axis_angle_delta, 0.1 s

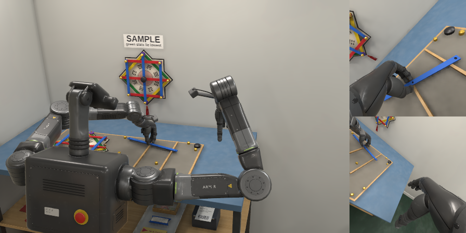R 365 -413 277, 0 0 -100, 100 0 0, 96, tips 15 -12 123, 21 106 124, 4 106 125, -13 107 122, -28 104 102. L 675 -14 34, -2 1 -100, -98 21 2, 11, tips 15 -34 125, 24 -60 125, 6 -61 125, -10 -40 66, -21 -39 59. Base. Camera -836 -599 853, 88 27 -39, 28 -96 -3

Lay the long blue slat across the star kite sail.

right position: 0.0 0.0 0.0; rotation: -0.28 -0.96 -0.01 0.1
left position: 0.0 0.0 0.0; gripper: 0.4; thumb: 0.0 -0.4 0.0; index: 0.0 0.4 0.0; middle: 0.0 0.4 0.0; ring: 0.0 0.0 0.0; little: 0.0 -0.1 0.0
base: 0.0 0.0 0.0
